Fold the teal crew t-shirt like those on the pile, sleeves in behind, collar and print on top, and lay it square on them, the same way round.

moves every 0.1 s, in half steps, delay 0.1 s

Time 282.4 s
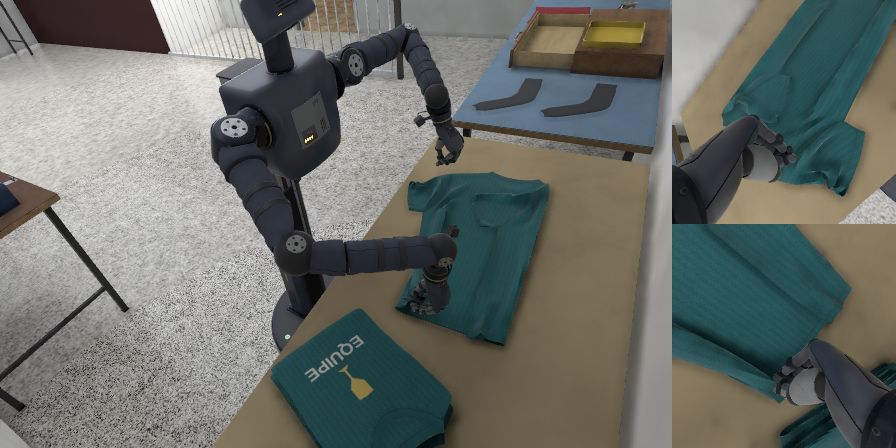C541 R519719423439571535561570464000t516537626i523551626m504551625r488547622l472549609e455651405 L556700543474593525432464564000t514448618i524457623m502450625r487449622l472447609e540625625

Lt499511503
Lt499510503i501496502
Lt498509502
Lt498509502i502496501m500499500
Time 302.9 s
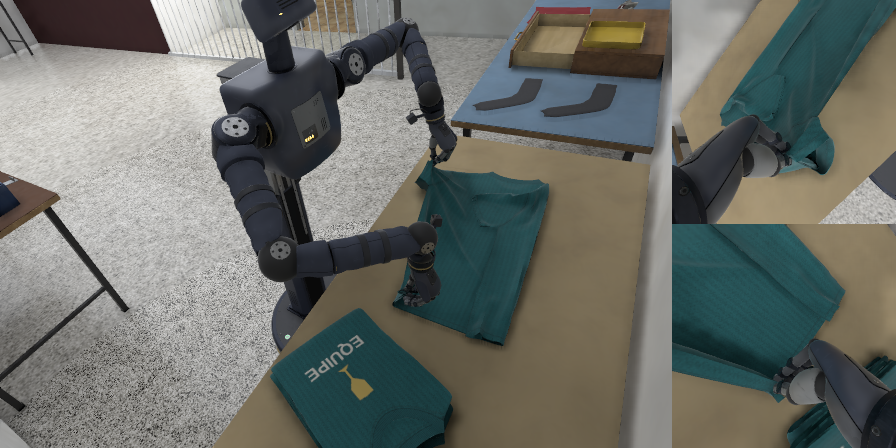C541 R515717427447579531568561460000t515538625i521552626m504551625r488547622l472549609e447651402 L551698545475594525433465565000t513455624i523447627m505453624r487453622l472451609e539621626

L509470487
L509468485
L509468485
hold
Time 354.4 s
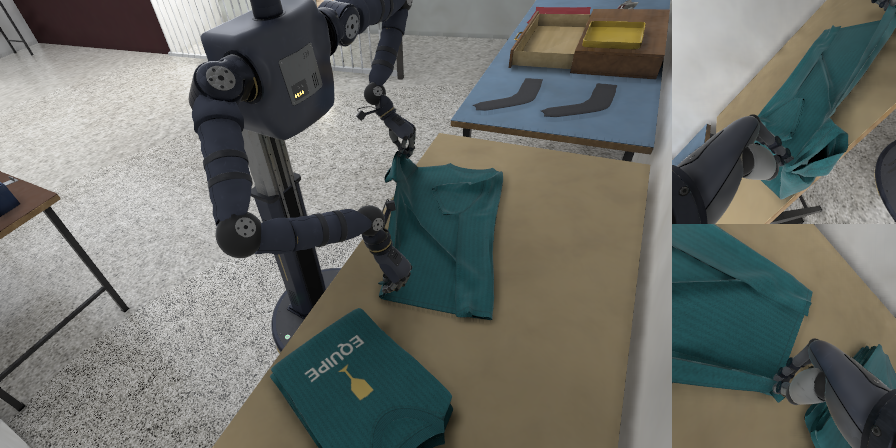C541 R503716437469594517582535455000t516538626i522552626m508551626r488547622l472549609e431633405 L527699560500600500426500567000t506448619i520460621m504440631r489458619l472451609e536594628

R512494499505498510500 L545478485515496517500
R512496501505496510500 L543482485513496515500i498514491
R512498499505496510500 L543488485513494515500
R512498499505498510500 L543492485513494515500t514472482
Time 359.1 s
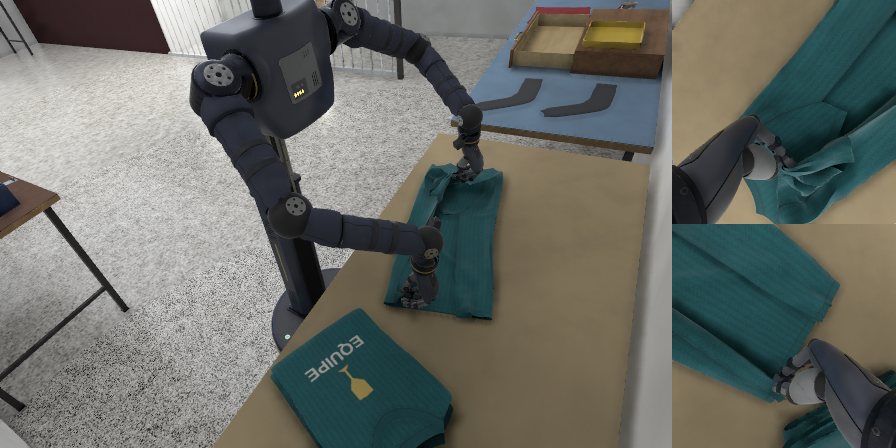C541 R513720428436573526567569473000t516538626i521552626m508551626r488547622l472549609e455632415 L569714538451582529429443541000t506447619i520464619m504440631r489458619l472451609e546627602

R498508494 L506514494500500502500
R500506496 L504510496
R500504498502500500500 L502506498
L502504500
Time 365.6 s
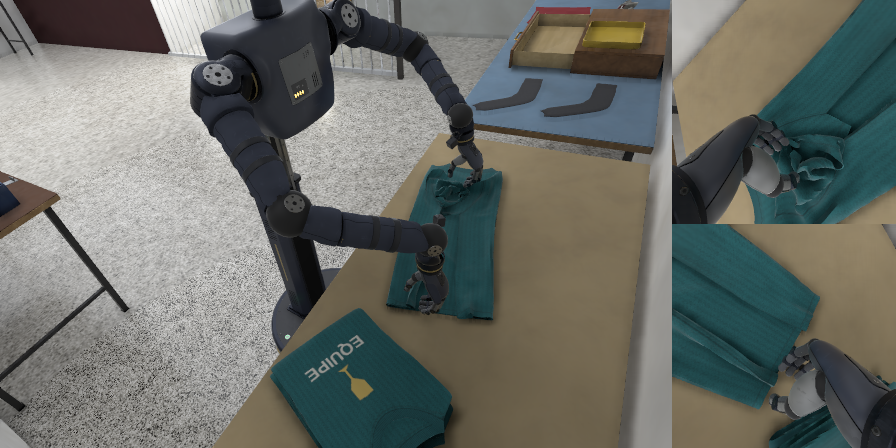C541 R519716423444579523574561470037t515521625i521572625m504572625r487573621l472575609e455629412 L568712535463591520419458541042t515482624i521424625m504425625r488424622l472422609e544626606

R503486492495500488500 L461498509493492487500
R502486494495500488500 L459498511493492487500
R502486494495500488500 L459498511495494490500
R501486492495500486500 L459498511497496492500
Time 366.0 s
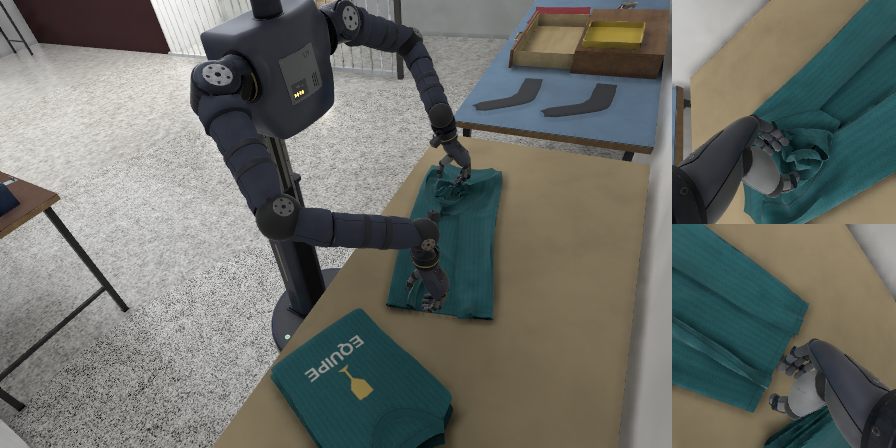C541 R520713422451585519579552468037t515521625i521572625m504572625r487573621l472575609e451628408 L560712536471595513413469538042t515482624i521424625m504425625r488424622l472422609e540624612

R500486494495498486500 L457504511497496492500
R500488494495498486500 L457508513497494492500
R500488494495498486500 L457512513497496492500e487500511
R501488492495498486500 L461516513498496494500
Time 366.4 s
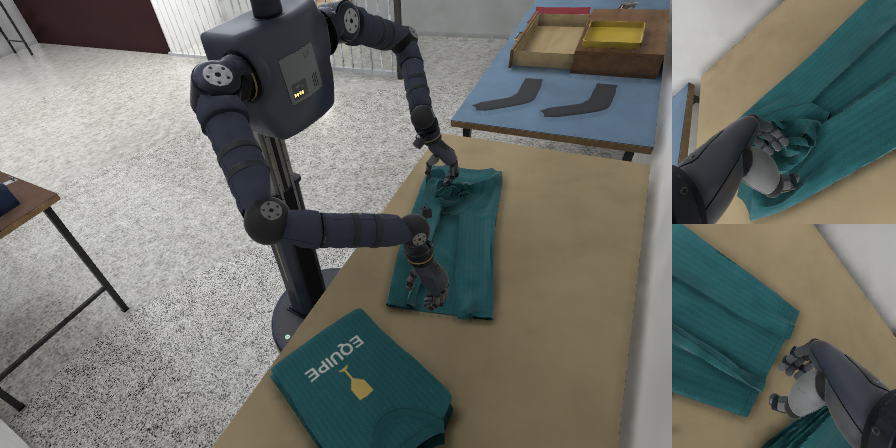C541 R521710420459590516584544467037t515521625i521572625m504572625r487573621l472575609e445627405 L553712538477597510410475536042t515482624i521424625m504425625r488424622l472422609e536624616

R501490492495498488500 L471520510
R498492494495498488500 L482522505
R498492496497498488500 L488524503500500500500
R498494496497500490500 L494526502
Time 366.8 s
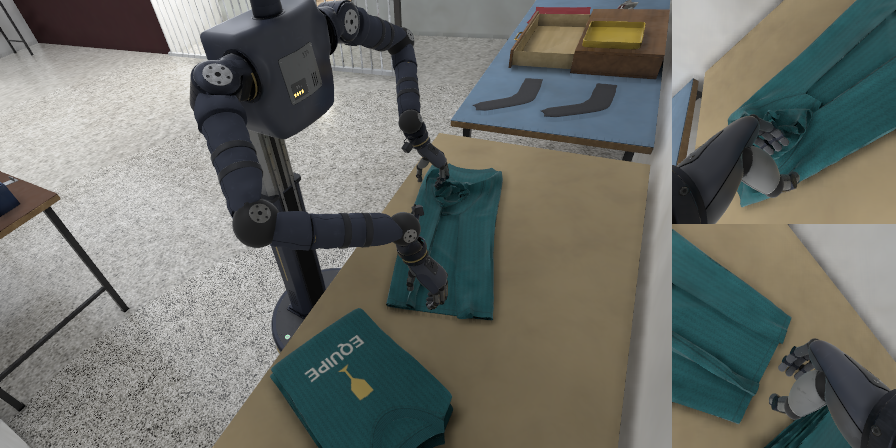C541 R521708418470595511589532467037t515521625i521572625m504572625r487573621l472575609e440626403 L545717541480598508408478534042t515482624i521424625m504425625r488424622l472422609e534626617

R500496498498500494500 L496520502
R500498498498500496500 L500514502
L504508500
L508502497
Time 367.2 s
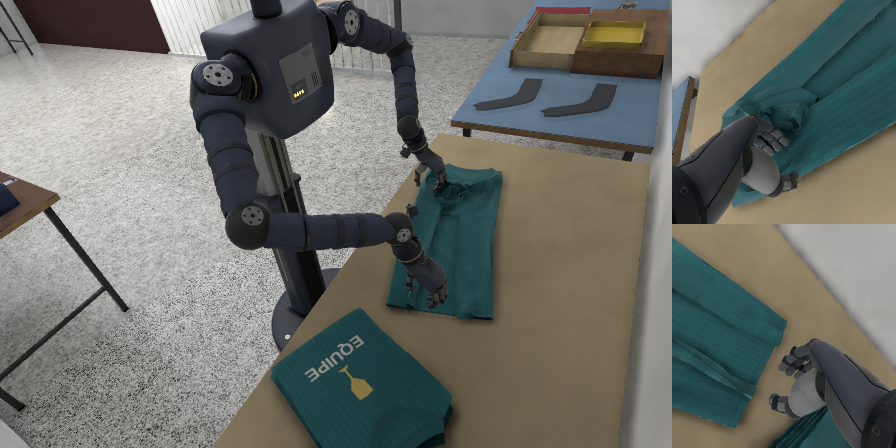C541 R521707418475596509590527467037t515521625i521572625m504572625r487573621l472575609e437626402 L544721541480598508408479534042t515482624i521424625m504425625r488424622l472422609e533628616

L514500495
L519500493
L523500490
L529498488
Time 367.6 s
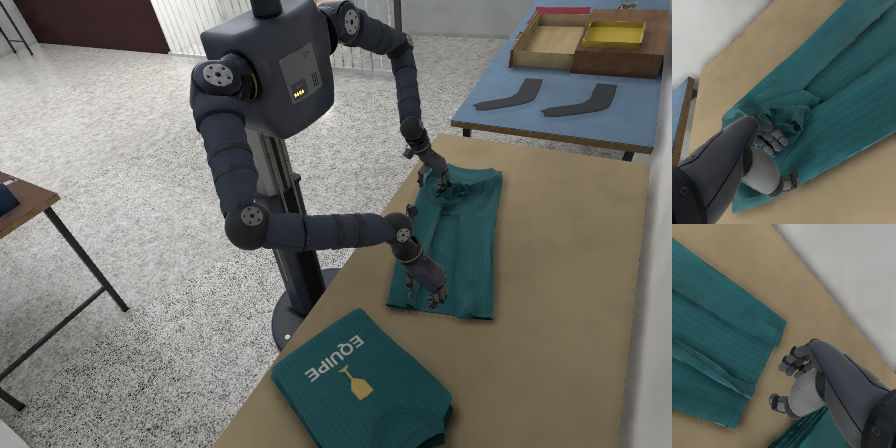C541 R521707417475596509591526467037t515521625i521572625m504572625r487573621l472575609e437626402 L547721540480598508408479534042t515482624i521424625m504425625r488424622l472422609e533629615

L531500488
L531500488
L531500488
L533498488
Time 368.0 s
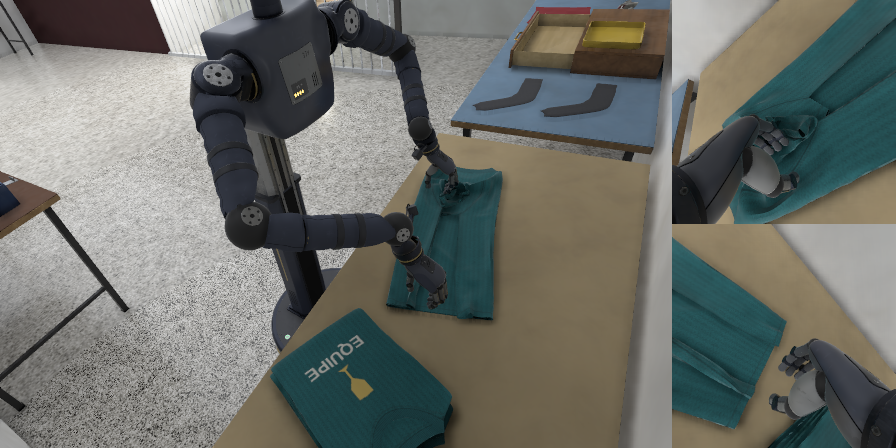C541 R521707417475596509591526467037t515521625i521572625m504572625r487573621l472575609e437626402 L553721538480598508408478534042t515482624i521424625m504425625r488424622l472422609e535630613

L533500488
L533500488
L533500488
L531500488
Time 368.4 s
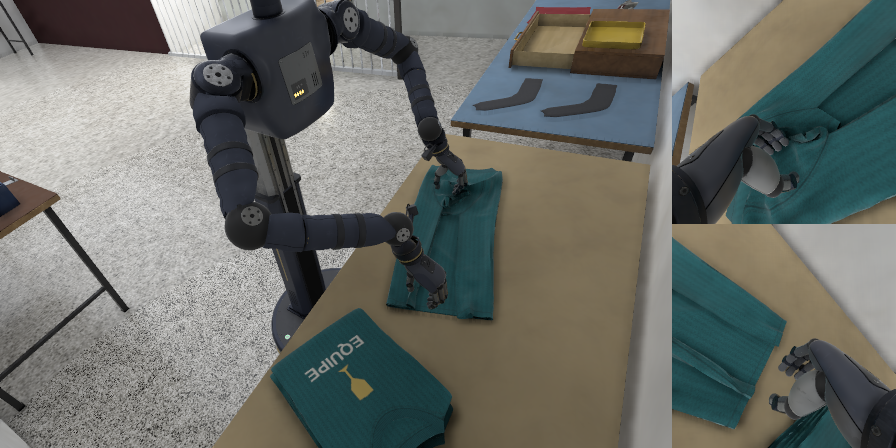C541 R521707417475596509591526467037t515521625i521572625m504572625r487573621l472575609e437626402 L561721535480598508408478534042t515482624i521425625m504425625r488424622l472422609e537631610

L531500488
L531500488
L531498488
L529500488
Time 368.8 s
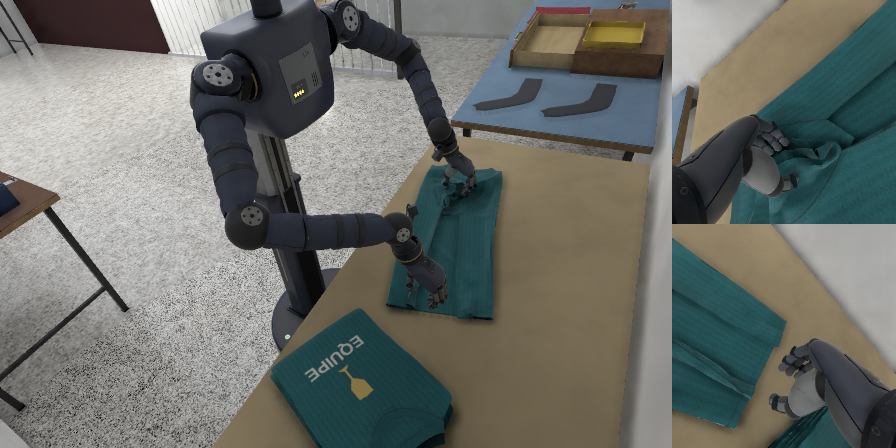C541 R521707417475596509591526467037t515521625i521572625m504572625r487573621l472575609e437626402 L567721533480598508408478534042t515482624i521425625m504425625r488424622l472422609e539632607

L527500490
L521500494
L514500495e509496493
L508500495
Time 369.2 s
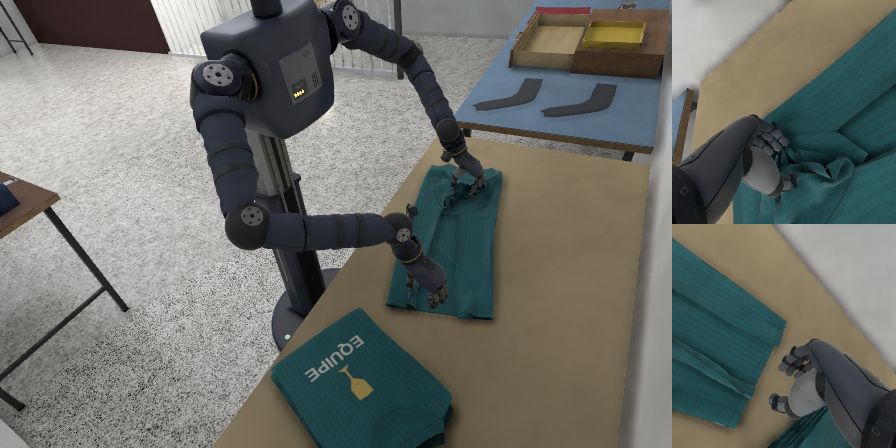C541 R521707417475596509591526467037t515521625i521572625m504572625r487573621l472575609e437626402 L573722530480598508408478534042t515482624i521425625m504425625r488424622l472422609e540633605

L506500498
hold
hold
hold
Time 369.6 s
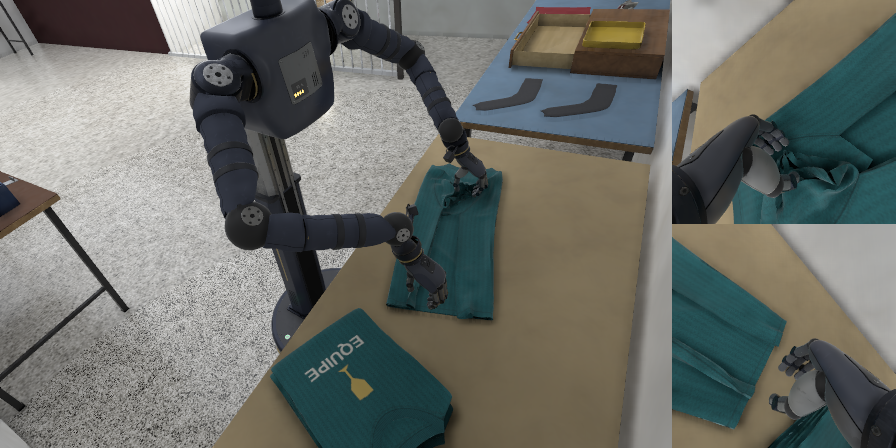C541 R521707417475596509591526467037t515521625i521572625m504572625r487573621l472575609e437626402 L575722530480598508408479534042t515482624i521425625m504425625r488424622l472422609e541632604

R500498500500496500500t500495500i500505500m500505500r500505500l500505500 L500492498500500498500t500502500i500498500m500498500r500498500l500498500
R500494500500494498500 L500484496
R500490498500492498500 L503474492498502498500
R500488498500490498500 L503464488498502496500
R500484498500486498500 L503454484498504496500
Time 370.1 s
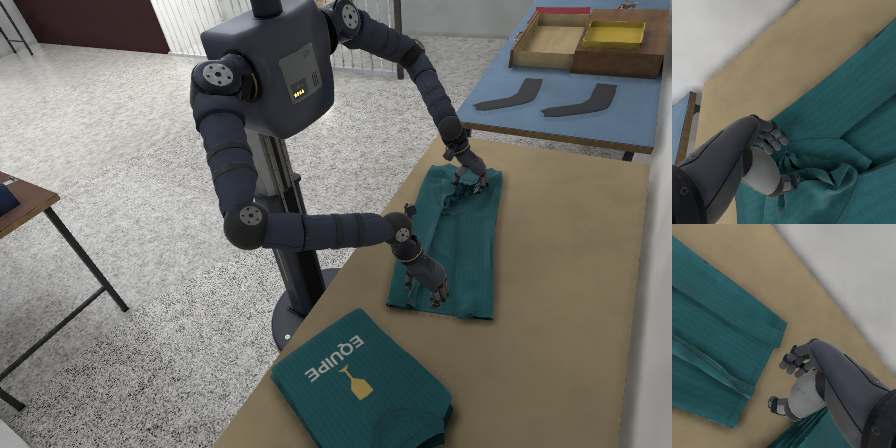C541 R521706418476597508592526469045t515517625i521577625m504577625r487577621l472579609e437625402 L575719529481598508408479534045t515483624i521423625m504423625r488423622l472421609e541631604

R500482498500482498500 L504448480498504496500
R500478496498478496500 L506444472498504494500
R502476496498476496500e495478488 L507444466496506494500
R500474496500474496500e497474486 L507450462496508496500
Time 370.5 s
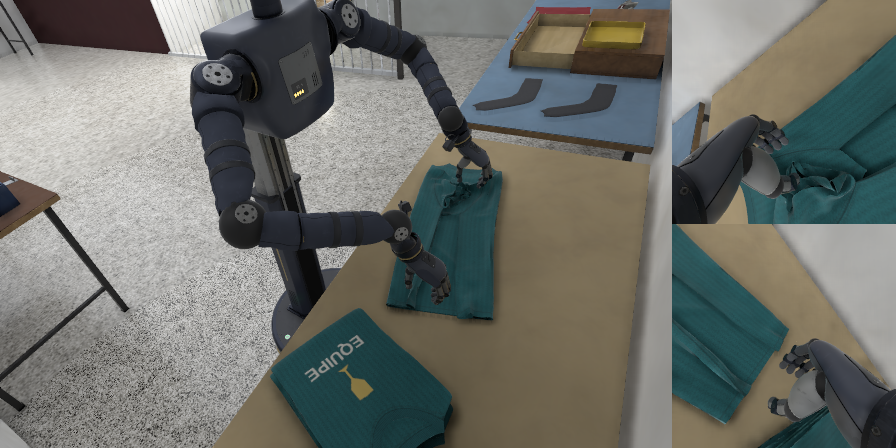C541 R522702417477597505596523483046t515516625i521577625m504577625r487578621l472580609e436623400 L576708524485599507409484537046t515484624i521423625m504423625r488423622l472421609e543629605

R502472496500472496500e495476488 L507458456498508496500
R502472496500470496500 L506464450498508496500
R502472494500470496500 L506466448498510496500
R500476494500470496500 L506468446498512496500
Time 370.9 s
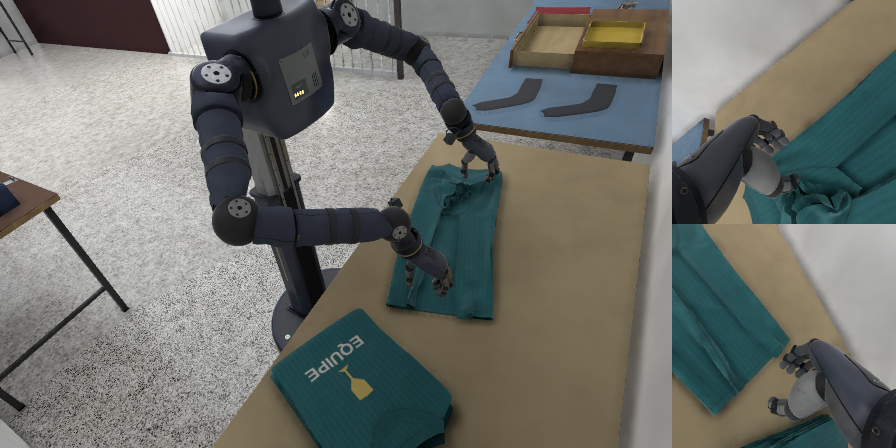C541 R522696416480598499598520503046t515516625i521577625m504577625r487578621l472580609e435617398 L578698515489599505410488543046t515484624i521423625m504423625r488423622l472421609e546629601

R502476496502468494500 L504468442498512496500
R502476496502468494500 L505470440498510496500
R502476494502470496500 L503470436498512496500
R500478494502470496500 L503472434496514496500e518504451
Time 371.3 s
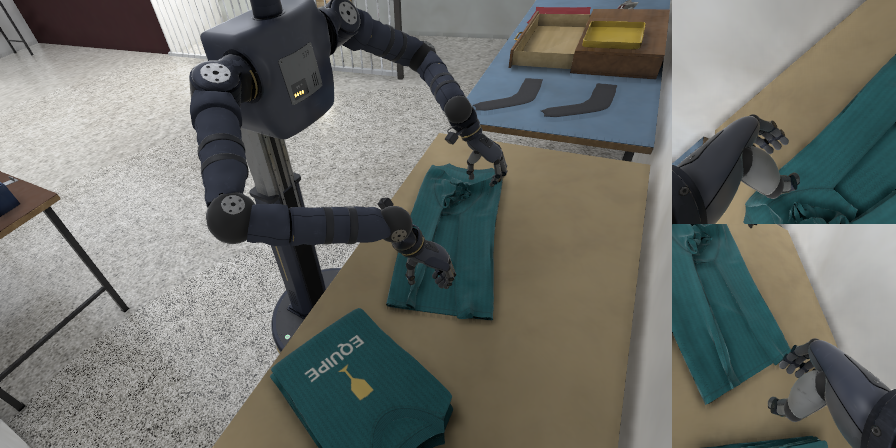C541 R523691415484599496595517526046t515516625i521577625m504577625r487578621l472580609e433615396 L579691503493600505414491550046t515484624i521423625m504423625r488423622l472421609e549631592

R500480494502468496500 L503472432496514498500
R502482494502468494500 L501474428496514498500
R502482496502468494500 L500476424498514498500
R500484496502468496500 L500478420498516496500
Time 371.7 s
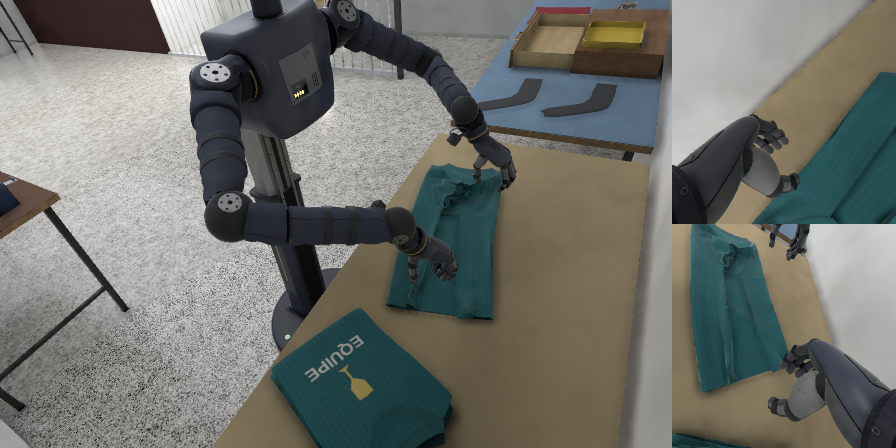C541 R523686413489599494587513548046t515516625i521577625m504577625r487578621l472580609e433613396 L580685488495600503420494559046t515484624i521423625m504423625r488423622l472421609e552632581

R502482494502468496500 L500478418496516496500
R502482494504468496500 L498480416496516498500
R502484494504468496500 L499482414498518498500
R500486494504468498500 L497484410498520498500
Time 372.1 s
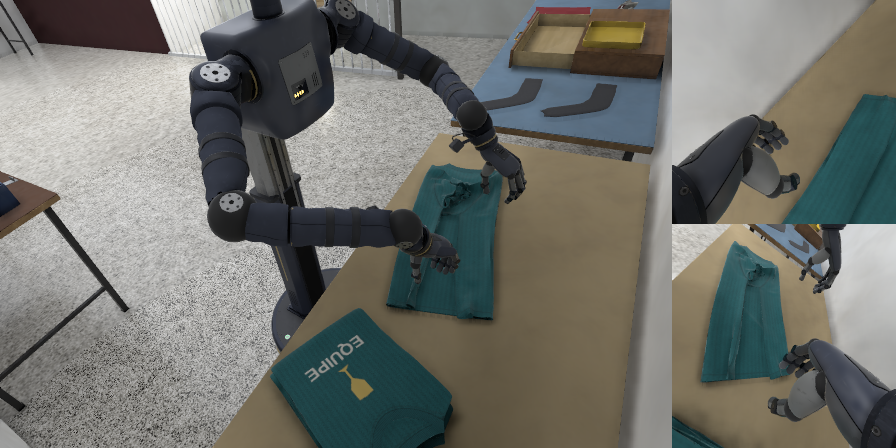C541 R524682412493600494573509567046t515516625i521577625m504577625r487578621l472580609e435614396 L580681470498600502427497568046t515484624i521423625m504423625r488423622l472421609e554633566

R500484494504466498500 L497486408498520498500e502486420
R503484492504466496500 L497488404498520498500e498482416
R502486494504468496500 L497488402496518498500e493482411
R502490494504468498500 L495490403496518500500
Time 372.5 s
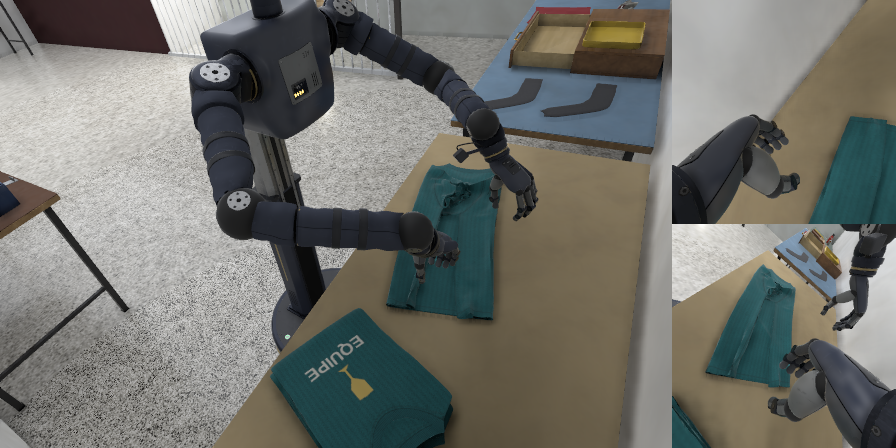C541 R524679411496600496557506582046t515516625i521577625m504577625r487578621l472580609e439614397 L579678452499600502437498578046t515484624i521423625m504423625r488423622l472421609e554631548

R502490494504470498500 L495494407498518500500
R502490494504474498500 L496496417498518498500
R502492496502478500500 L495496427498516498500
R500494498502482500500 L497498440498512500500
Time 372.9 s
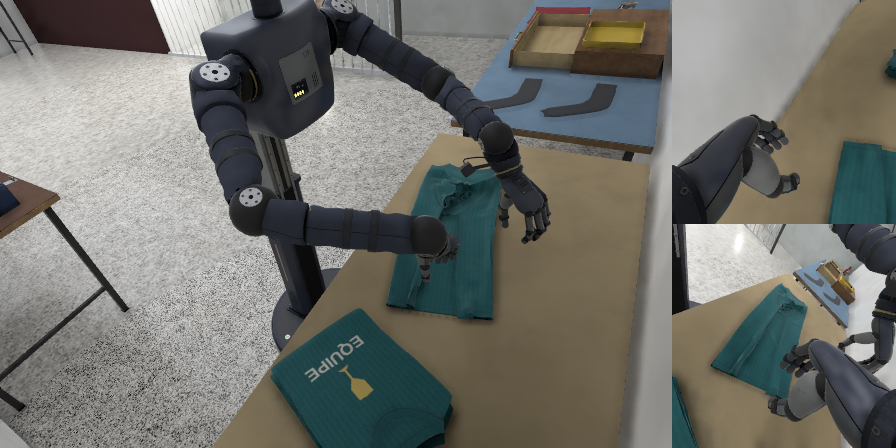C541 R525677410499600499535501594046t515516625i521577625m504577625r487578621l472580609e445614399 L578676429499600501450499586046t515484624i521423625m504423625r488423622l472421609e550626529

R500494498502484500500e518494505 L498498450498510500500
R500496498502490500500 L499500464500508498500
R502498500500494500500 L498500476
R500500500500496500500 L499500488498502500500
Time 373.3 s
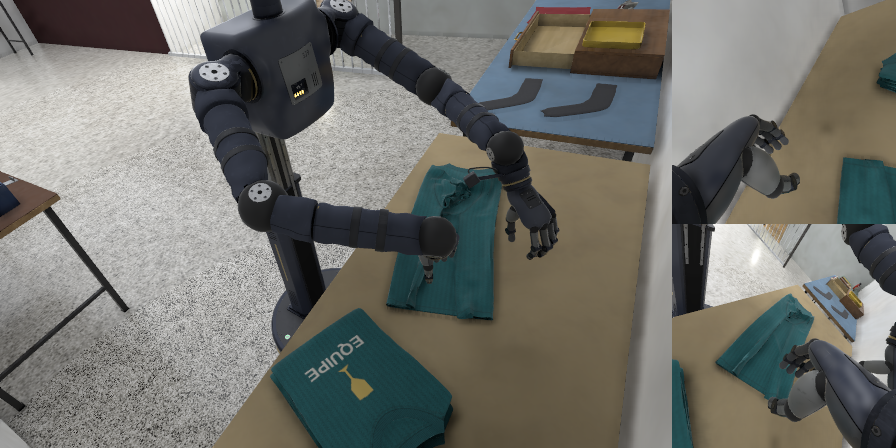C541 R525676409500600500524500597046t515516625i521577625m504577625r487578621l472580609e448613400 L578676419499600501457499590046t515484624i521423625m504423625r488423622l472421609e545621516

hold
hold
hold
hold
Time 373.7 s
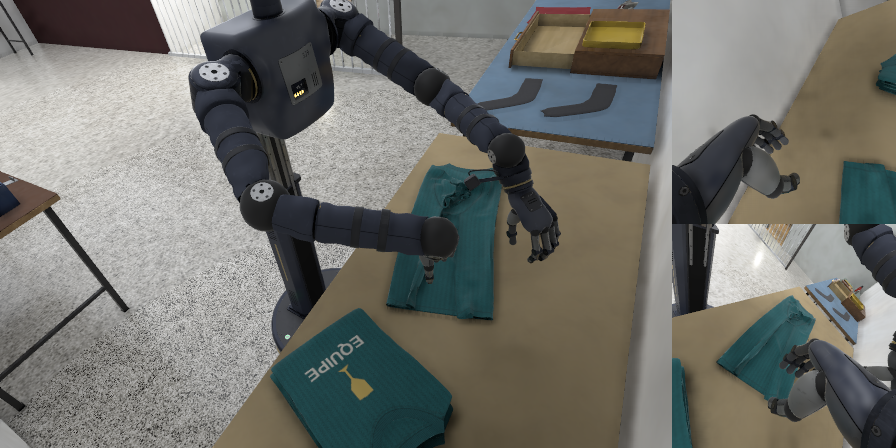C541 R525676409500600501522500598046t515516625i521577625m504577625r487578621l472580609e449613400 L577676416500600500458500591046t515484624i521423625m504423625r488423622l472421609e544621515

B500500497
B500500491
B500500483
B500500476
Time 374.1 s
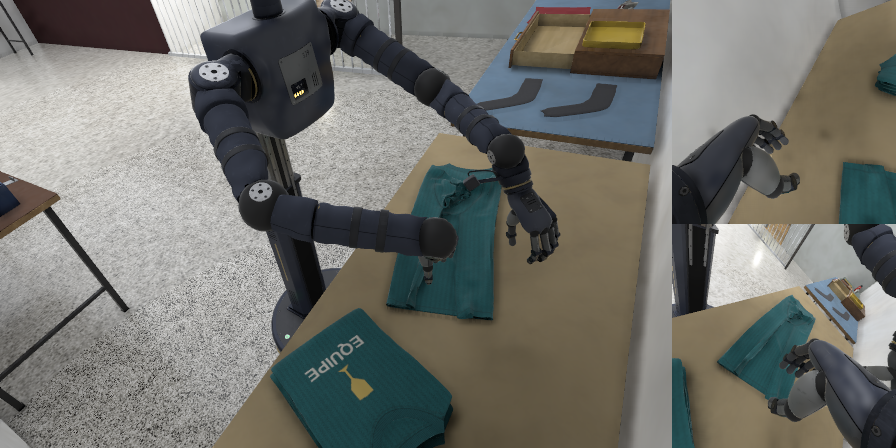C541 R524676408500600500523500597046t515516625i521577625m504577625r487578621l472580609e448613400 L576676415500600500459500591046t515484624i521423625m504423625r488423622l472421609e544621514

L496500498 B500500469
B500500463
R498498498 B500500457
L498498500 B500500452
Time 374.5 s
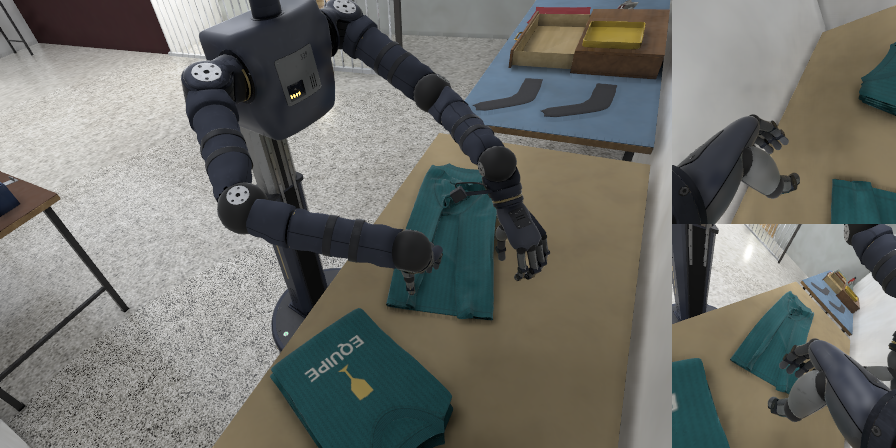C541 R513676401500600501532500595046t515516625i521577625m504577625r487578621l472580609e437613400 L566676403500600500467500594046t515484624i521423625m504423625r488423622l472421609e542621504

R498500500 B500500446
B500500441
L498500498 B500500436
R498498500 B500500431
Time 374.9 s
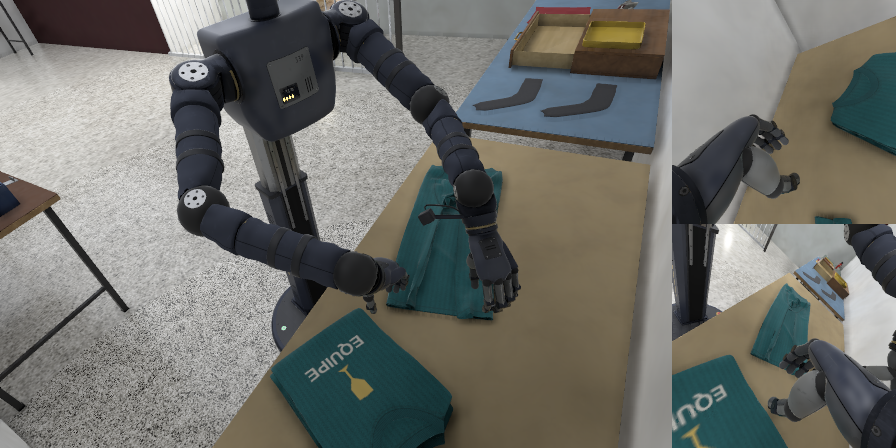C541 R492676391500600501546500589046t515516625i521577625m504577625r487578621l472580609e416613402 L544676385500600500483500598046t515484624i521423625m504423625r488423622l472421609e537621488

B500500427
B500500424
R498500502 L498498502 B500500422
B500500419
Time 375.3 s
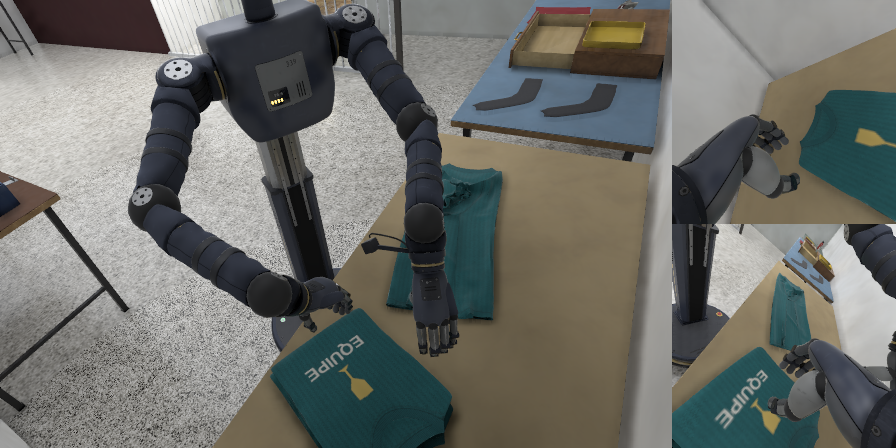C541 R461676382500600501564500577046t515516625i521577625m504577625r487578621l472580609e389613410 L511676365500600500504500600046t515484624i521423625m504423625r488423622l472421609e526621468

B500500417
B500500415
B500500415
B500500415
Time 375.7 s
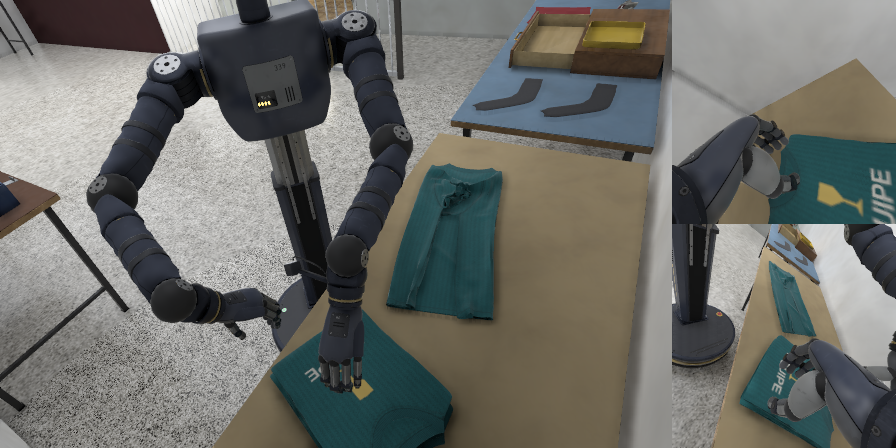C541 R429676381500600501579500561046t515516625i521577625m504577625r487578621l472580609e361613425 L474676353500600500525500597046t515484624i521423625m504423625r488423622l472421609e508621448

B500500415
B500500415
B500500417
B500500419
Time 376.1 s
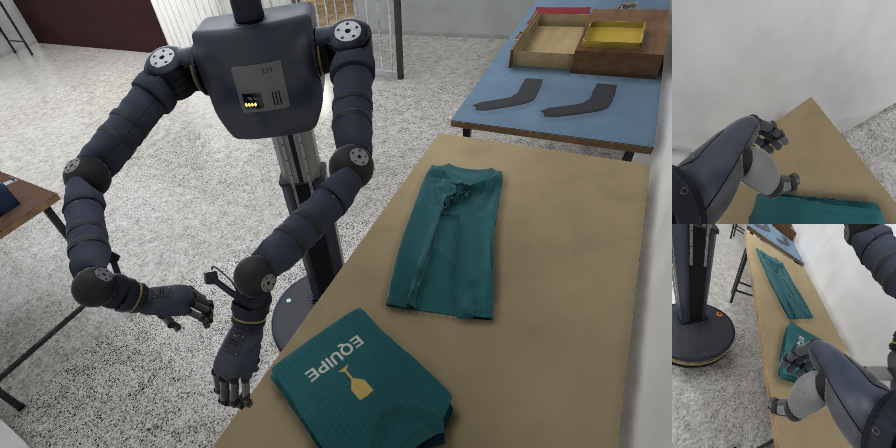C541 R392676388500600501592499539046t515516625i521577625m504577625r487578621l472580609e338613448 L428676350500600500549500587046t515484624i521423625m504423625r488423622l472421609e485621433

B500500422
B500500425
B500500429
B500500433
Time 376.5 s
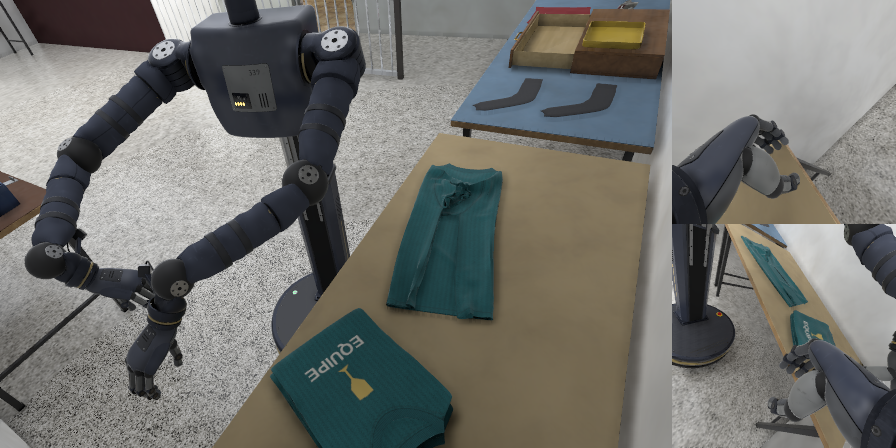C541 R356676405501600501599499513046t515516625i521577625m504577625r487578621l472580609e322613474 L381676359500600500571500571046t515484624i521423625m504423625r488423622l472421609e462621424

B500500437
B500500442
R502498498 B500500448
B500500453
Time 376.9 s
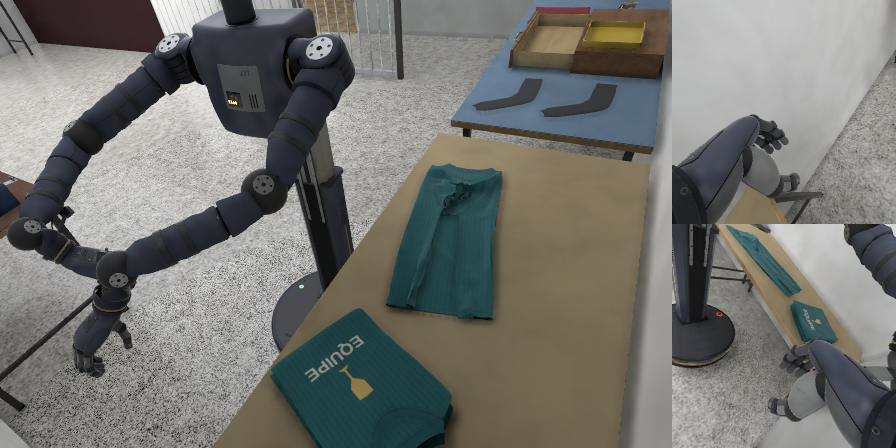C541 R334676423501600500600499494046t515516625i521577625m504577625r487578621l472580609e314613497 L350676373500600500583500556046t515484624i521423625m504423625r488423622l472421609e442621422

L504500498 B500500459
B500500465
B500500472
R502500498 B500500479
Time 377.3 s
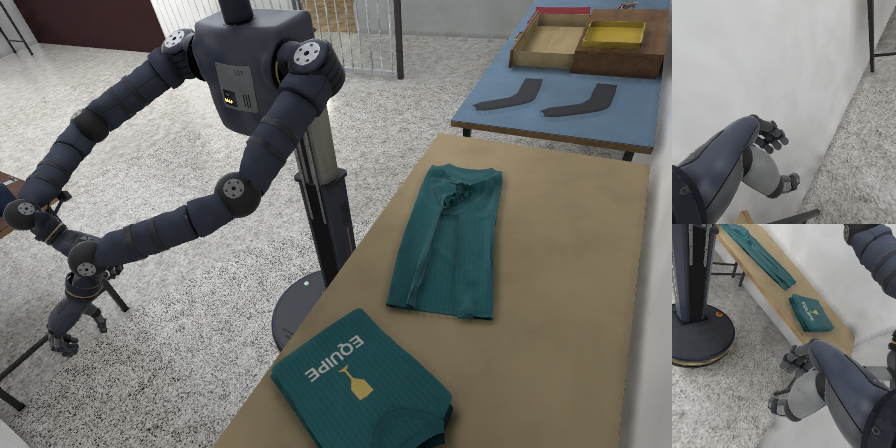C541 R322676437501600500598499481046t515516625i521577625m504577625r487578621l472580609e311613513 L331676385500600500589500545046t515484624i521423625m504423625r488423622l472421609e428621422

L502500498 B500500486
L504500496 B500500492
R502500498 B497500498
B487500500
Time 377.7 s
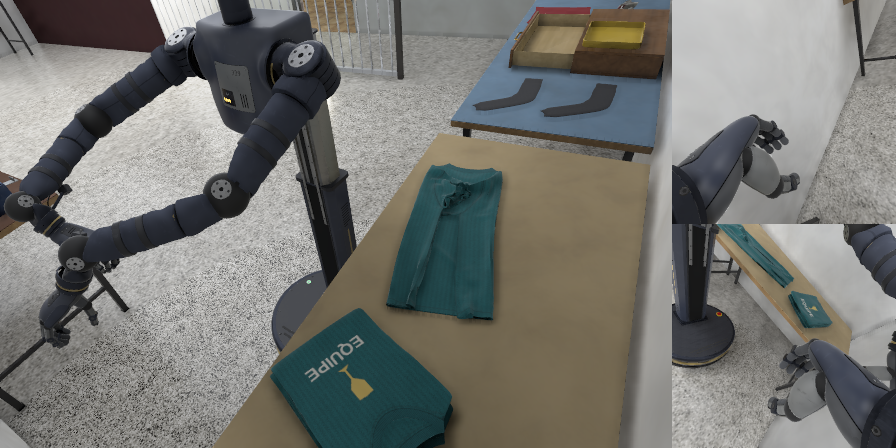C541 R318676443501600500597499477046t515516625i521577625m504577625r487578621l472580609e311613519 L325676390500600500591500541046t515484624i521423625m504423625r488423622l472421609e423621423

L502498502 B473500501
B460500500
B450500500
B443500499
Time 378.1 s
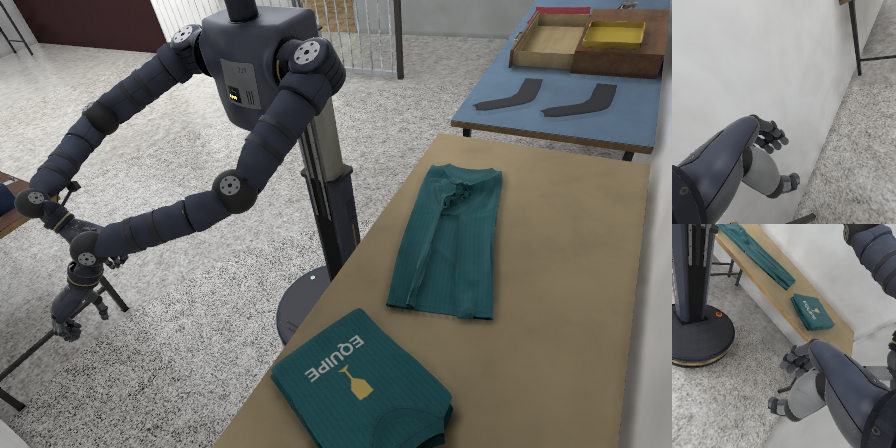C541 R323677449501600501597499477046t515516625i521577625m504577625r487578621l472580609e317613527 L330678397501600501591499541046t515484624i521423625m504423625r488423622l472421609e430621431

B439500499
B439500499
B443500500
B450500500
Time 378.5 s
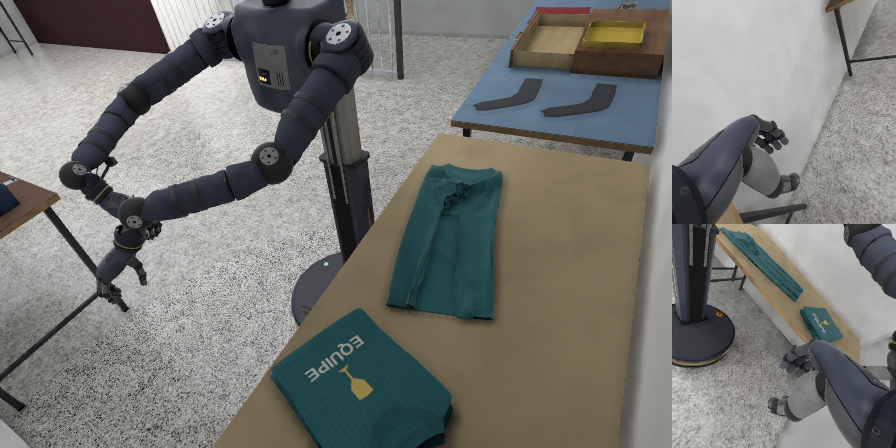C541 R338675470500600500597500476046t515516625i521577625m504577625r487578621l472580609e332613548 L345676417500600500591500541046t515484624i521423625m504423625r488423622l472421609e446621451

B461500500
B474500500
B487500500
B497500503
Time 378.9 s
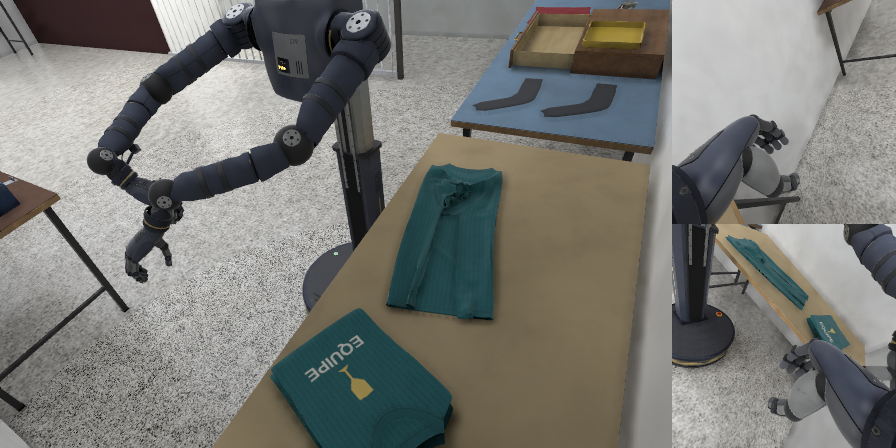C541 R350676485500600500597500476046t515516625i521577625m504577625r487578621l472580609e343613561 L357676433500600500591500541046t515484624i521423625m504423625r488423622l472421609e456621465

B501500510
B501500519
B500500528
R506496500 L506496500 B500500536
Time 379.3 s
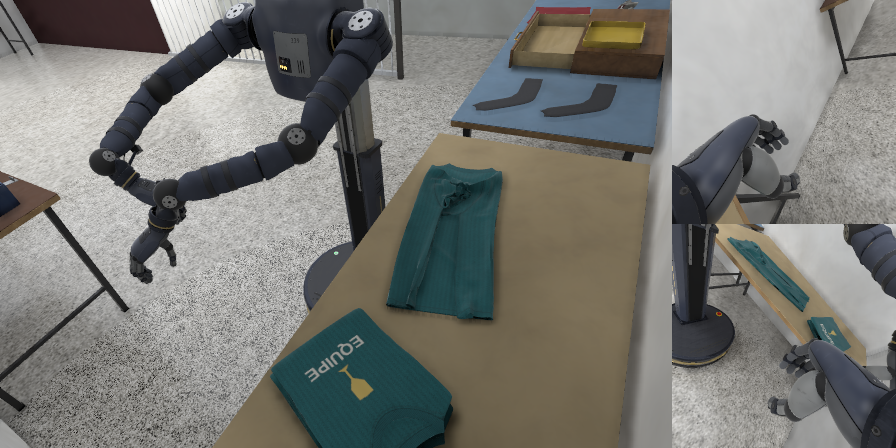C541 R352676482501600500598499479046t515516625i521577625m504577625r487578621l472580609e344613558 L361677430500600500590500543046t515484624i521423625m504423625r488423622l472421609e459621465

R508496501 B500500544
L504498498 B500500551
B500500558
B500500564
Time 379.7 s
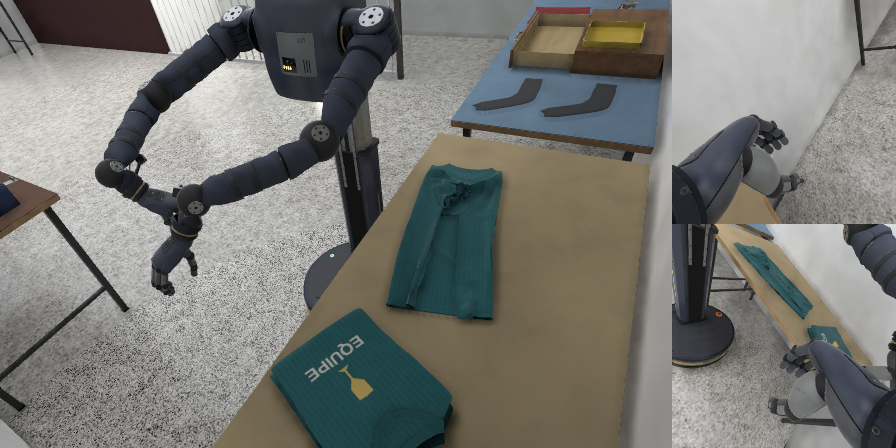C541 R366676468500600500600500492046t515516625i521577625m504577625r487578621l472580609e347613542 L380676418500600500584500554046t515484624i521423625m504423625r488423622l472421609e473621464

L502500500 B500500569
B500500573
L506498502 B500500577
R504498500 B500500580
